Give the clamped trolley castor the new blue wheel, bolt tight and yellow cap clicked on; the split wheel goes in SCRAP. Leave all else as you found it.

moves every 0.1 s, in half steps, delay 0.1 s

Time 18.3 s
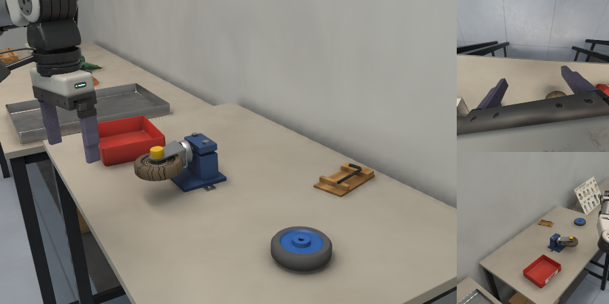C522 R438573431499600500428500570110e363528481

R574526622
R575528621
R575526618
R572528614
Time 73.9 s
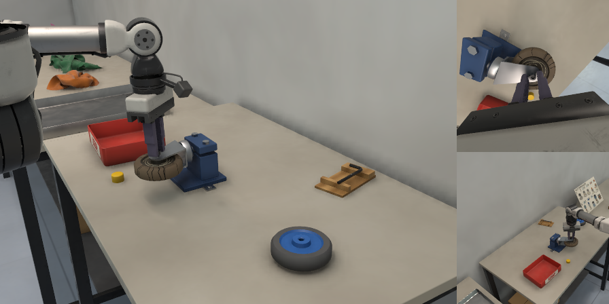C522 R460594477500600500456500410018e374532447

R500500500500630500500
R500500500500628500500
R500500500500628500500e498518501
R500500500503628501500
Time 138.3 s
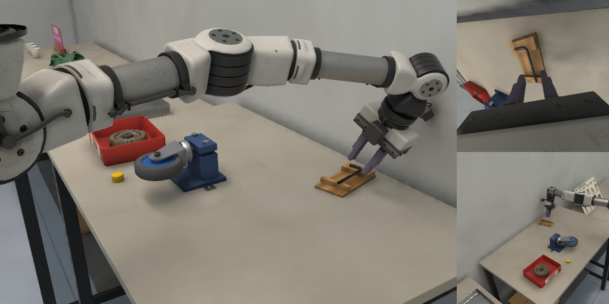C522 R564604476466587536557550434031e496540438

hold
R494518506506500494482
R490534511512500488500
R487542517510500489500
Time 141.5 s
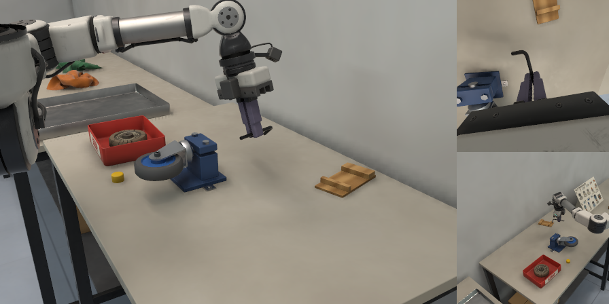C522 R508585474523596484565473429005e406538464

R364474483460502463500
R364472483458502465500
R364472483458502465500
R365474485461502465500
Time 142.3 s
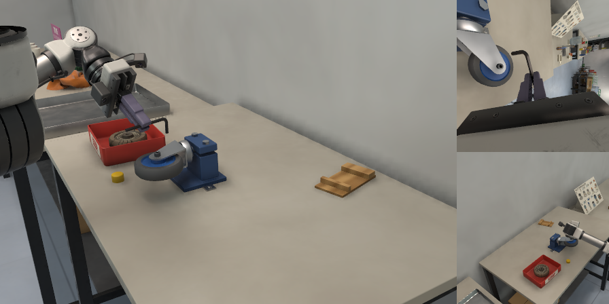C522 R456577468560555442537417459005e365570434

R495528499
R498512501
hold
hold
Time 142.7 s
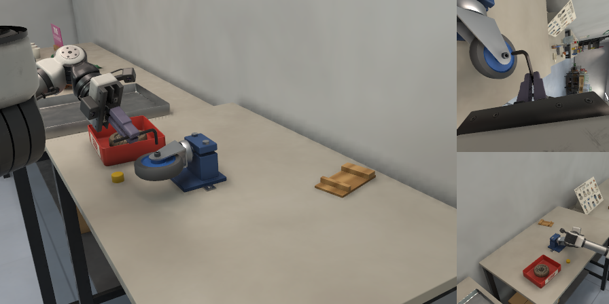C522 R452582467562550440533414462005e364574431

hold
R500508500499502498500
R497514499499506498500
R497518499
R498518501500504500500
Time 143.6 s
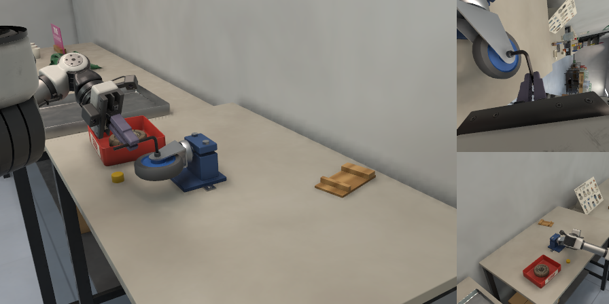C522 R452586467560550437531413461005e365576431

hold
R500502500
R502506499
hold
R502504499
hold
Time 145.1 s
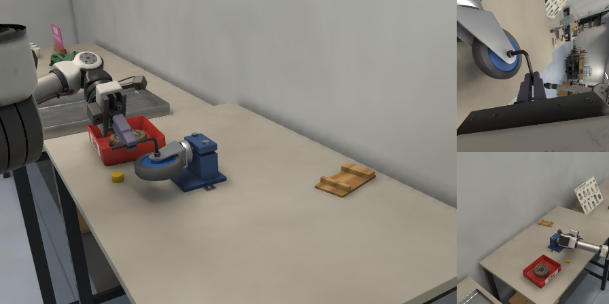C522 R450587469548550427524413456005e367567438

R496504509501522502500e523452535
R498504508499522503500e525450534
R498504508501522502500e527450533
R498504508501520502500e528454532
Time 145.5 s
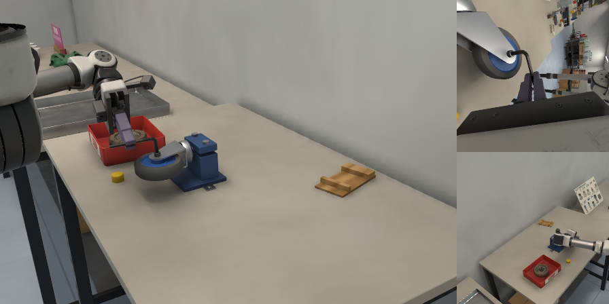C522 R449587471536549421516413453005e371557444

R500504504e515464517
R503504501501500502500e499472503
R503500498500496500500
hold
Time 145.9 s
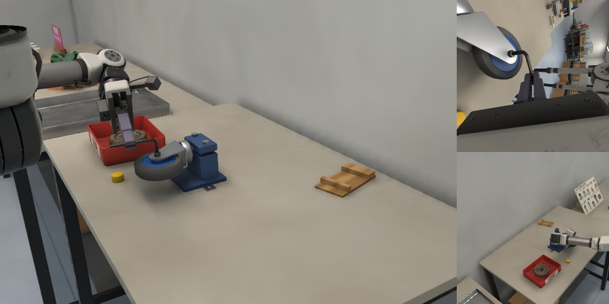C522 R449587471531550419514414452005e374550448

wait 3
R502502499
hold
R501504502500504500500e510492508
R500502504500512500500e517482513
R499502510500522500500e533472524
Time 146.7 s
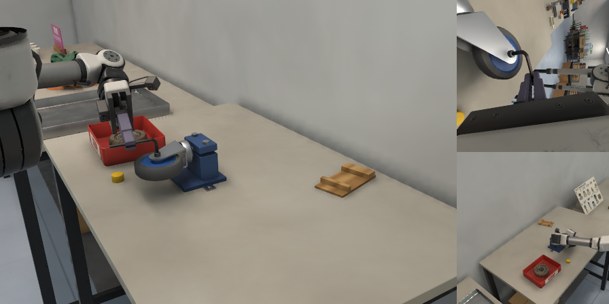C522 R449588471531550419514413452005e374549448

R498502513499530498500e547466535
R499502514500536500500e556462536
R499504514500536500500e563450535
R502504511500528500500e556446527
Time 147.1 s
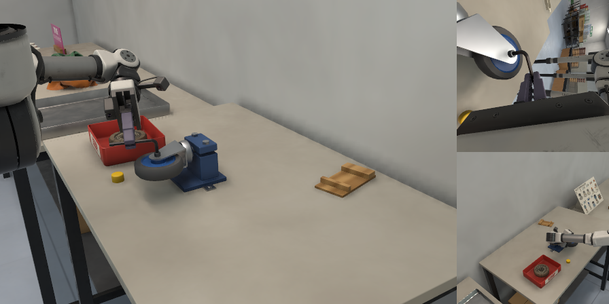C522 R448588474515549414505413451005e383543454

R501504506499518498500e540458516
R502502503502508499500
hold
hold
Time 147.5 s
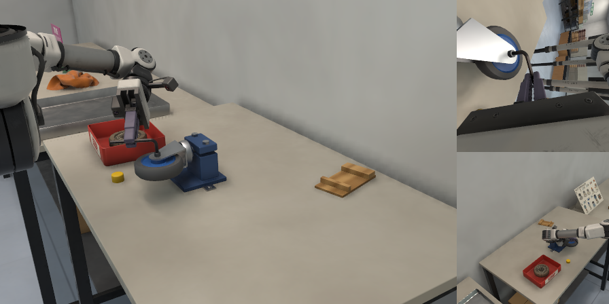C522 R448588475503549413498413451005e391534458

hold
hold
R503502501500506500500e515486505
R504502502500510500500e529472510
R504504507500518500500e550456514
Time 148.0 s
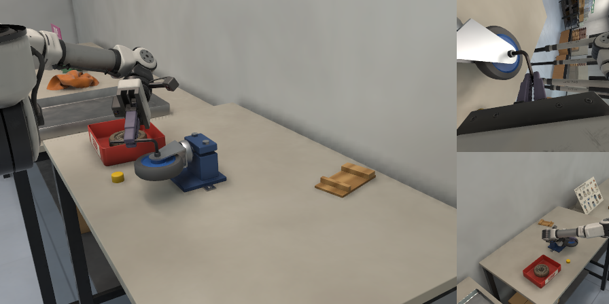C522 R448587476501549413497413451005e392533458

R503504510500522500500e563452516
R503504510500522500500e557458510
R504504507502516499500e541470506
Re523484503
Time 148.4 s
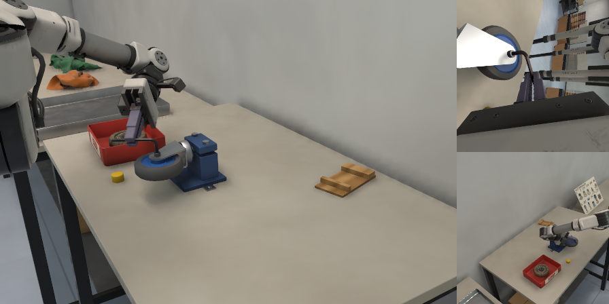C522 R448587477489549414490413452006e403525461

hold
hold
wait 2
R504504502501504497500e511494503
R505506504499510498500e530484503
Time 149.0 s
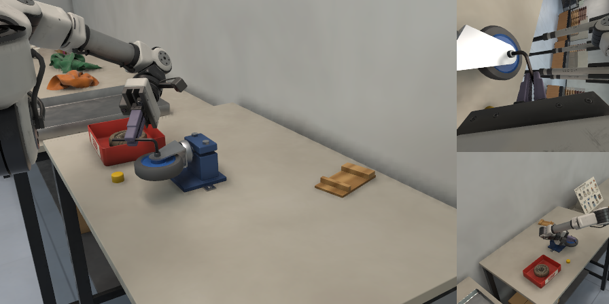C522 R448587477487549414490413452005e405523461

R505506509499518498500e552476506
R506506510502524499500e561474505
R506506510502522499500e555476502
R505506509501516497500e538484501
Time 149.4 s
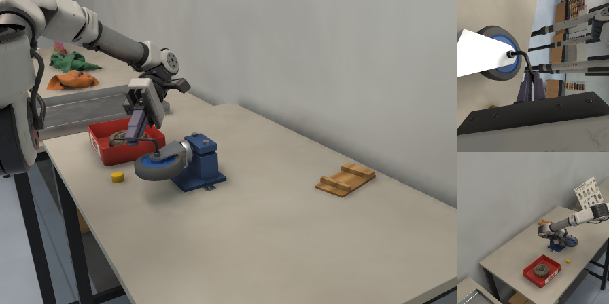C522 R448587479478549415485413454006e414518462

hold
hold
hold
hold
hold
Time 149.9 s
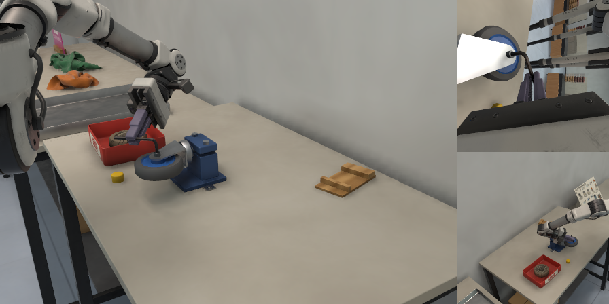C522 R448587479473549417482413455006e419516462

R506506506501508497500e513498499
R507506508501514497500e528494500
R508506509501516497500e534490498
R508506509502514496500e531492500
R507506508502510496500
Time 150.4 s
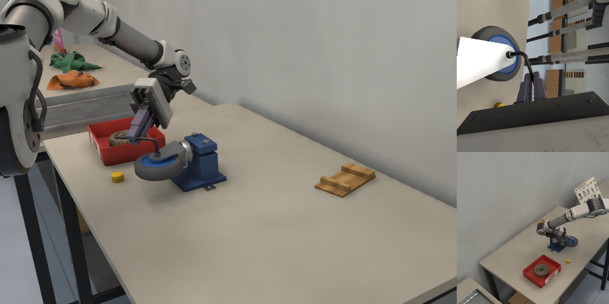C522 R448587480467548419479412456006e423515462

hold
hold
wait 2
R507506508501508497500
R508508509501514497500e521498499
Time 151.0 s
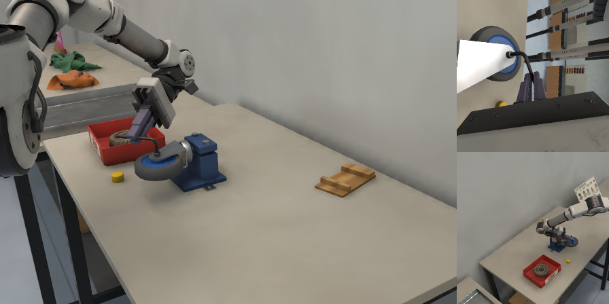C522 R448587480464549420477413457006e425514462

R509508511500516496500e528496500
R509508511501516495500e525496499
Re514500501
hold
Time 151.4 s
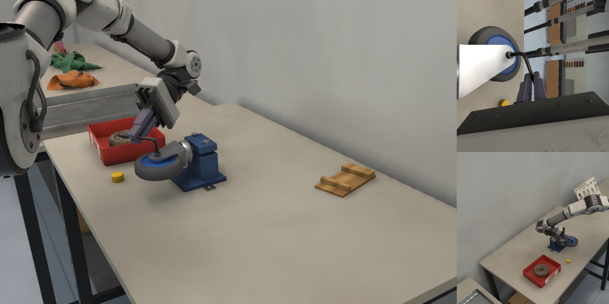C522 R449587481457548424474413459006e429513462

R508508505500502496500
hold
hold
R507508508502506496500
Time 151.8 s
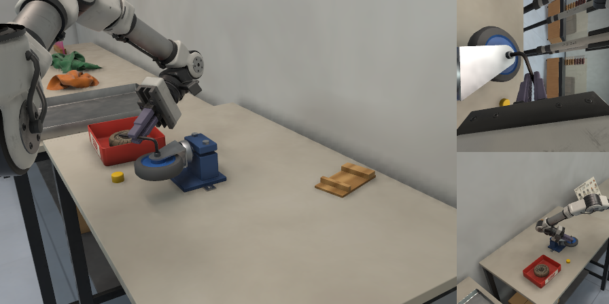C522 R449587481456548424473412460006e430513462

R508508509502510496500
R510508508500512496500
R510508508500510496500
hold
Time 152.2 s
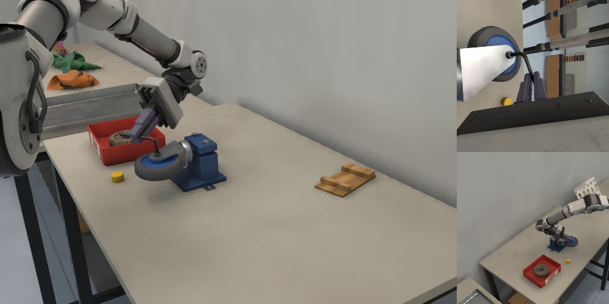C522 R449587482452548427471413461006e431513462

hold
hold
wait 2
R510508508501508495500
R510508508501510495500e515496498
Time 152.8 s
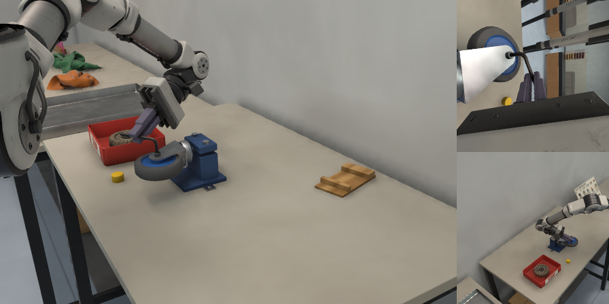C522 R449587482451548427471412462007e431514462

R511508510501512497500
R511508510501512497500
hold
R512508509
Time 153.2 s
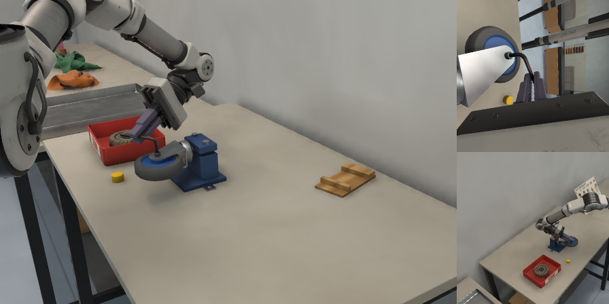C522 R449587482446548431469412464007e434513462

hold
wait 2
R513508511501506495500
R513508511501508495500
R514508512501510495500
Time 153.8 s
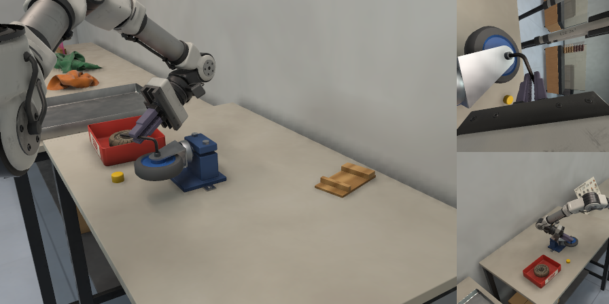C522 R449587482444548432468412465007e434513462

R514508512500508493500
R514508512
R514508512503504493500
hold
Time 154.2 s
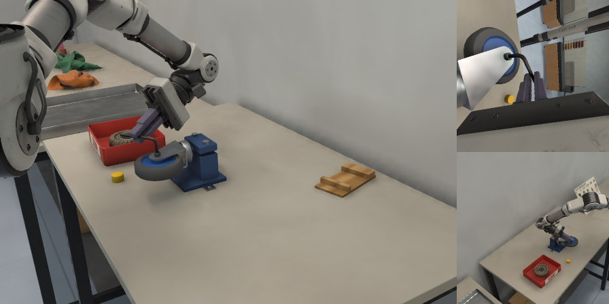C522 R449587483442547433467412466008e435513462

hold
hold
R509506507504494500500
R504502500509484504500
R501500495510478508500
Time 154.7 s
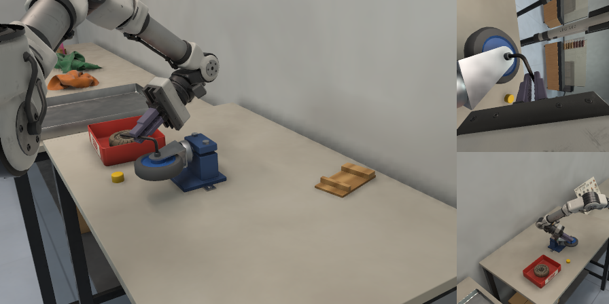C522 R449587483443548433468412465007e435513462

R499496491508480509500e483496499
R499496494504486507500
R500496496
hold
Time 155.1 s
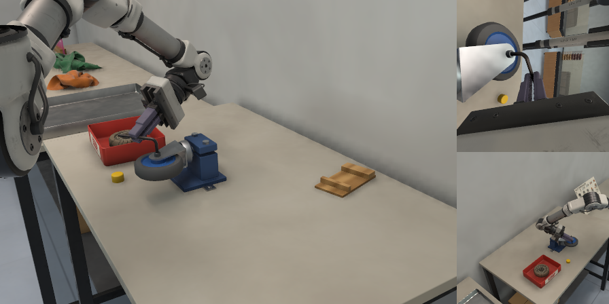C522 R449586482449548429478413456006e432512461

R499496498500498500500
R499494498
R499492498
R500492500500502500500
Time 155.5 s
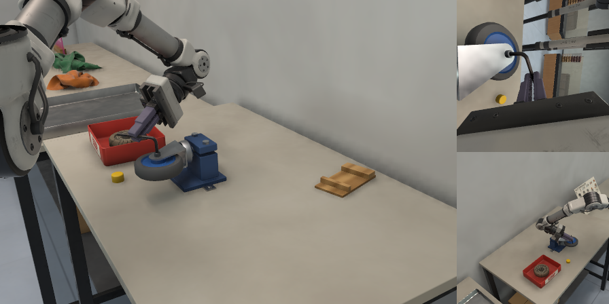C522 R449585481450549428479413455005e432511461

R501494502e508492498
R501496502500502500500e508494498
Re506496499
hold
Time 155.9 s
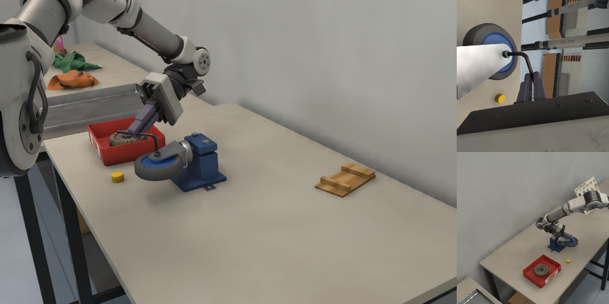C522 R449584481449549429479413456005e432510461

hold
hold
R502484499505498501500e490488494
R507470500517496506500e480476491
R527468503541490510500e470464485
